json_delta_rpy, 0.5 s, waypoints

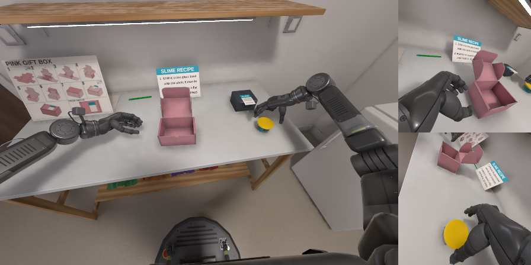R 561 -379 881, 0 0 -100, 50 87 0, 96, tips 15 -12 123, 24 106 124, 6 107 125, -10 40 66, -21 39 59. L 517 232 908, -2 -84 -55, -100 1 1, 40, tips 15 -19 125, 21 -74 125, 4 -75 125, -13 -75 121, -28 -77 109. Base. Head -4 45. Camera 112 -5 1334, 64 -5 -77, -7 -100 1

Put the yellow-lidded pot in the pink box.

{"right": {"position": {"x": -0.5, "y": 0.5, "z": -0.4}, "thumb": {"thumb_x": 0.0, "thumb_y": -0.2, "thumb_z": 0.5}, "index": {"index_x": -0.4, "index_y": -0.1, "index_z": -0.2}, "middle": {"middle_x": 0.0, "middle_y": 0.2, "middle_z": 0.0}, "ring": {"ring_x": -0.2, "ring_y": 0.3, "ring_z": -0.1}, "little": {"little_x": 0.2, "little_y": 0.0, "little_z": -0.2}}, "left": {"position": {"x": 11.8, "y": -2.8, "z": -14.0}, "rotation": {"roll": -6.1, "pitch": -0.5, "yaw": 0.5}, "grip": 0.41, "thumb": {"thumb_x": -0.1, "thumb_y": -0.1, "thumb_z": 0.0}, "index": {"index_x": 0.0, "index_y": 0.7, "index_z": 0.8}, "middle": {"middle_x": 0.0, "middle_y": -0.4, "middle_z": 0.3}, "ring": {"ring_x": 0.0, "ring_y": -0.1, "ring_z": 0.0}, "little": {"little_x": 0.0, "little_y": -0.1, "little_z": 0.0}}, "base": {"forward": 0.0, "left": 0.1, "turn_left": 0.0}, "head": {"pan": 0.1, "tilt": 0.0}}
